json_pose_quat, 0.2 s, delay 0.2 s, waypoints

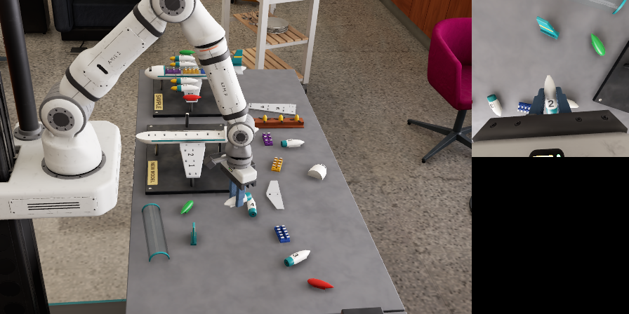R 490 -61 103, 0 0 -100, -41 91 0, 22. Base. Camera 288 -1293 1073, 13 82 -55, 99 -12 5
{"arm": {"position": [0.490, -0.061, 0.103], "rotation": [0.000, 0.211, -0.978, 0.001], "gripper": 0.022}, "base": [0.000, 0.000, 0.000]}

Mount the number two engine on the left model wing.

{"arm": {"position": [0.483, 0.021, 0.122], "rotation": [0.002, 0.521, -0.854, 0.000], "gripper": 0.000}, "base": [0.000, 0.000, 0.001]}
